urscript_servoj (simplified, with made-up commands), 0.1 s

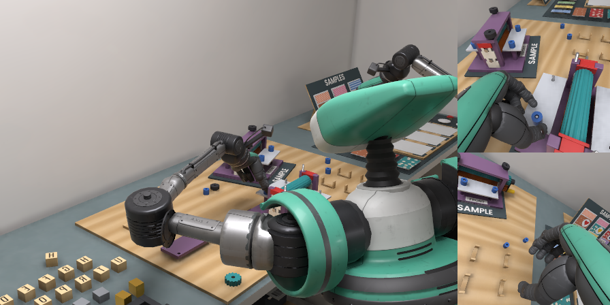R joints 150 70 -105 94 94 -80 19, 570 -360 1051, -1 0 -100, 100 8 -1, 45, tips 15 17 124, 21 77 126, 4 77 126, -13 76 122, -27 79 109. L joints 103 44 -78 106 90 -53 44, 545 -12 907, -24 -45 -86, -89 46 1, 16, tips 15 -25 124, 15 -69 125, 7 -44 71, -10 -41 63, -22 -40 56. Torso joints 123. Base. Camera -663 769 1566, 82 -45 -37, -47 -88 2
right: servoj([2.6262, 1.2282, -1.8392, 1.6485, 1.6457, -1.3924, 0.3365])
right: rq_move(136)
right: set_thumb([0.015, 0.017, 0.124])
right: set_index([0.021, 0.077, 0.126])
right: set_middle([0.004, 0.077, 0.126])
right: set_ring([-0.013, 0.076, 0.122])
right: set_little([-0.027, 0.079, 0.109])
left: servoj([1.8005, 0.7709, -1.3637, 1.8431, 1.5792, -0.9314, 0.7648])
left: rq_move(212)
left: set_thumb([0.015, -0.025, 0.124])
left: set_index([0.015, -0.069, 0.125])
left: set_middle([0.007, -0.044, 0.071])
left: set_ring([-0.010, -0.041, 0.063])
left: set_little([-0.022, -0.040, 0.056])
set_torso([0.123])
set_base([0.000, 0.000, 0.0000])

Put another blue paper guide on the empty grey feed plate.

right: rq_move(134)
right: set_thumb([0.015, 0.016, 0.124])
right: set_index([0.021, 0.077, 0.125])
right: set_ring([-0.013, 0.077, 0.122])
right: set_little([-0.027, 0.078, 0.109])
left: servoj([1.8447, 0.7618, -1.3227, 1.8291, 1.6228, -0.9931, 0.7696])
left: rq_move(205)
left: set_thumb([0.015, -0.023, 0.124])
left: set_index([0.015, -0.070, 0.125])
left: set_middle([0.006, -0.044, 0.073])
left: set_ring([-0.010, -0.041, 0.065])
left: set_little([-0.022, -0.040, 0.059])
set_base([0.000, 0.000, 0.0003])
